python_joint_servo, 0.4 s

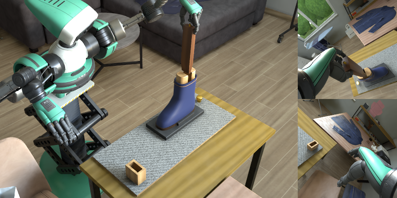R joints 118 88 -64 112 -89 94 -156, 443 -390 378, 0 0 -100, 100 0 0, 96, tips 15 -12 123, 21 106 124, 4 106 125, -13 107 122, -28 104 102. L joints 133 55 -69 80 91 -101 23, 529 298 505, 1 -8 -100, -99 12 -2, 27, tips 14 -23 123, 16 -83 124, 6 -46 63, -10 -43 56, -22 -42 51. Torso joints 175. Camera 1219 -924 1239, -46 63 -63, 80 59 0
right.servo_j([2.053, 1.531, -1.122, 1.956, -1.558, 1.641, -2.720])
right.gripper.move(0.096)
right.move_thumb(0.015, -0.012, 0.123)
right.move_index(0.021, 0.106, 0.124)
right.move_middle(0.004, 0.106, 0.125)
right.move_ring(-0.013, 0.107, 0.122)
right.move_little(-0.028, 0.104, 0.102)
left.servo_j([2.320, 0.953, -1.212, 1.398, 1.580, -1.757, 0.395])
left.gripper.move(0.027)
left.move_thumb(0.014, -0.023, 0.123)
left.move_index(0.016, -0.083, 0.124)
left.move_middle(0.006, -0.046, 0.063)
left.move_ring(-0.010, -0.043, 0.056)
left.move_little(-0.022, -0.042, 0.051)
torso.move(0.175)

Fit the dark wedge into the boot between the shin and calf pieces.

right.servo_j([2.052, 1.532, -1.123, 1.956, -1.558, 1.640, -2.720])
left.servo_j([2.299, 0.975, -1.210, 1.435, 1.582, -1.742, 0.408])
left.gripper.move(0.011)
left.move_thumb(0.019, -0.061, 0.108)
left.move_index(0.021, -0.033, 0.107)
left.move_middle(0.006, -0.045, 0.063)
